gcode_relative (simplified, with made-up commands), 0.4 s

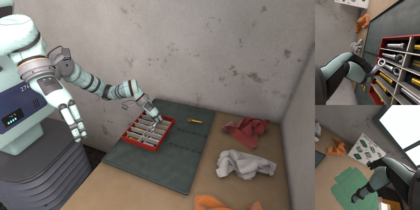R 437 -98 1183, 0 0 -100, 89 -45 0, 81, tips 13 -10 103, 18 89 104, 3 90 105. L 477 312 887, 16 35 -92, -90 44 1, 6, tips 12 -28 104, 19 -48 105, 5 -47 105. Camera 734 -326 1439, -30 77 -56, 94 34 -4

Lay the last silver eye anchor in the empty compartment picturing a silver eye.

T2 G91 G1 X-19.2 Y14.0 Z0.3 A3.3 B-1.7 C-16.1 S0.0
